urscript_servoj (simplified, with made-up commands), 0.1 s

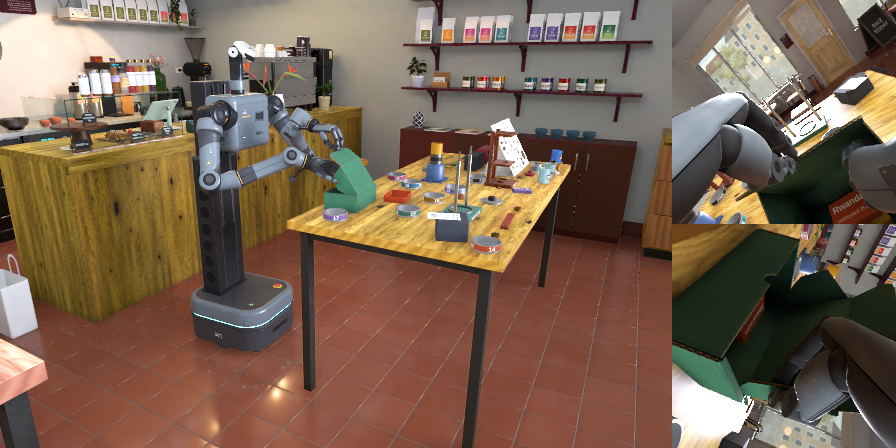R joints 11 29 -32 118 11 -41 -54, 615 -92 128, 89 -14 -43, 16 99 0, 0, tips 17 30 123, 23 44 122, 6 46 122, -13 52 119. L joints 33 13 -46 118 -23 -93 54, 560 -1 244, 49 2 -87, -87 -4 -49, 0, tips 17 -42 122, 24 -52 124, 6 -52 124, -13 -47 121. Torso joints 632. Base. Camera 1518 -1899 615, -43 85 -32, 89 45 0
right: servoj([0.1843, 0.5009, -0.5506, 2.0575, 0.1956, -0.7108, -0.9357])
right: rq_move(255)
right: set_thumb([0.017, 0.030, 0.123])
right: set_index([0.023, 0.044, 0.122])
right: set_middle([0.006, 0.046, 0.122])
right: set_ring([-0.013, 0.052, 0.119])
left: servoj([0.5707, 0.2193, -0.8010, 2.0611, -0.4001, -1.6155, 0.9365])
left: rq_move(255)
left: set_thumb([0.017, -0.042, 0.122])
left: set_index([0.024, -0.052, 0.124])
left: set_middle([0.006, -0.052, 0.124])
left: set_ring([-0.013, -0.047, 0.121])
set_torso([0.632])
set_base([0.000, 0.000, 0.0000])

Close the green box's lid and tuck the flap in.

right: servoj([0.1834, 0.5018, -0.5489, 2.0613, 0.1943, -0.7155, -0.9337])
right: set_thumb([0.019, 0.041, 0.120])
right: set_index([0.023, 0.038, 0.119])
right: set_middle([0.006, 0.043, 0.120])
right: set_ring([-0.013, 0.052, 0.120])
left: servoj([0.5667, 0.2205, -0.8004, 2.0561, -0.3962, -1.6116, 0.9387])
left: set_thumb([0.018, -0.045, 0.121])
left: set_index([0.024, -0.050, 0.123])
left: set_middle([0.006, -0.051, 0.124])
left: set_ring([-0.013, -0.049, 0.121])
set_base([0.000, 0.000, -0.0006])
